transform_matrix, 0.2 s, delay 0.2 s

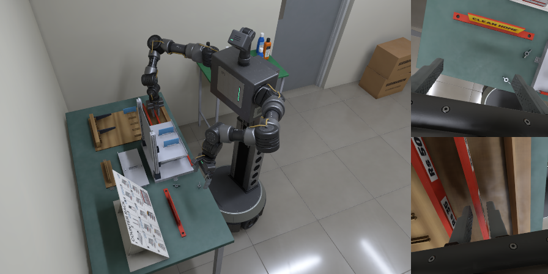R 371 -457 896, 1 0 -100, -97 26 -1, 24. L 544 289 1108, 31 0 -95, -22 -97 -7, 110. Base. Camera 1158 1082 2428, -44 -55 -72, -80 60 3
right matrix: -0.259 -0.966 0.008 0.371 -0.966 0.259 0.004 -0.457 -0.006 -0.007 -1.000 0.896; gripper: 0.024
left matrix: 0.926 -0.218 0.308 0.544 -0.229 -0.973 0.001 0.289 0.300 -0.072 -0.951 1.108; gripper: 0.110
base: 0.000 0.000 0.000

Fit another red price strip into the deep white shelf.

right matrix: -0.259 -0.966 0.008 0.371 -0.966 0.259 0.004 -0.457 -0.006 -0.006 -1.000 0.896; gripper: 0.000
